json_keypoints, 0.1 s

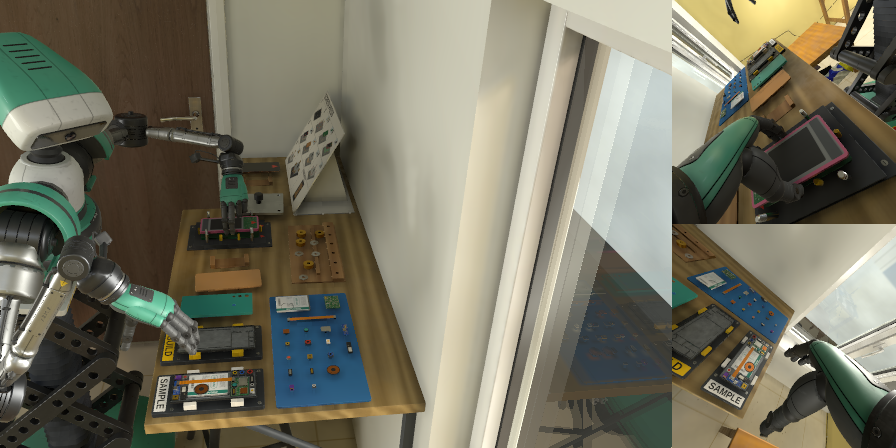R 322 -435 1029, 0 0 -100, 100 0 0, 96, tips 15 -12 123, 21 106 124, 4 106 125, -13 107 122, -28 104 102. L 434 242 895, 1 0 -100, 0 100 0, 72, tips 15 -3 124, 24 -89 125, 7 -90 125, -10 -43 56, -22 -42 51. Base. Camera 495 -1339 1761, 13 87 -48, 99 -14 3
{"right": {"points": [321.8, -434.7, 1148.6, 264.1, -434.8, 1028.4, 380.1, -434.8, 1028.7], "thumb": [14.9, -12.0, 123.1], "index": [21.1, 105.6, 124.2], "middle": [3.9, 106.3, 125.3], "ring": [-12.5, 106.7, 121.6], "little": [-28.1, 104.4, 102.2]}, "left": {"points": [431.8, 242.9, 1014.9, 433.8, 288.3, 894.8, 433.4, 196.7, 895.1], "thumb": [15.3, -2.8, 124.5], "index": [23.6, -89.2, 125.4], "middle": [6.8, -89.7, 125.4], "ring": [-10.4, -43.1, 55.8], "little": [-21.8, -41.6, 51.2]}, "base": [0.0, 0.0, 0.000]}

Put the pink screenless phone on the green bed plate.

{"right": {"points": [321.8, -434.9, 1148.5, 264.1, -435.0, 1028.4, 380.1, -434.9, 1028.7]}, "left": {"points": [432.0, 242.9, 1012.6, 433.9, 280.9, 892.5, 433.6, 204.1, 892.7], "thumb": [16.0, -14.6, 124.6], "index": [23.7, -82.9, 125.9], "middle": [6.7, -85.1, 125.2], "ring": [-10.7, -43.5, 55.5], "little": [-21.4, -41.5, 51.3]}, "base": [0.0, -0.1, 0.000]}
